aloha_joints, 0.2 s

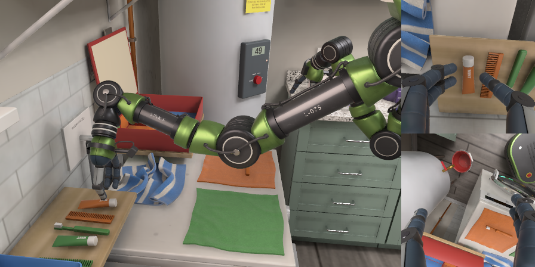R joints -7 7 141 -23 -100 -157, 483 -213 193, 21 1 -98, -87 47 -18, 126, tips 0 -75 146, 12 74 147, -12 74 147. L joints 26 46 62 -42 -108 -95, 614 564 109, 2 1 -100, -57 82 0, 35, tips 0 27 145, 12 -26 147, -12 -25 147. Torso joints 605. Base. Camera -85 963 628, 62 -67 -42, -73 -68 1
[0.459, 0.802, 1.084, -0.738, -1.884, -1.653, 0.28, 0.000, 0.027, 0.145, 0.012, -0.026, 0.147, -0.012, -0.025, 0.147, -0.125, 0.115, 2.469, -0.393, -1.750, -2.734, 1.00, 0.000, -0.075, 0.146, 0.012, 0.074, 0.147, -0.012, 0.074, 0.147, 0.605, 0.000, 0.000, 0.000]

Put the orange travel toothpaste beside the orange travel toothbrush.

[0.463, 0.820, 1.034, -0.730, -1.867, -1.631, 0.28, 0.000, 0.027, 0.145, 0.012, -0.025, 0.147, -0.012, -0.025, 0.147, -0.125, 0.115, 2.469, -0.394, -1.751, -2.734, 1.00, 0.000, -0.075, 0.146, 0.012, 0.074, 0.147, -0.012, 0.074, 0.147, 0.605, 0.000, 0.000, 0.000]
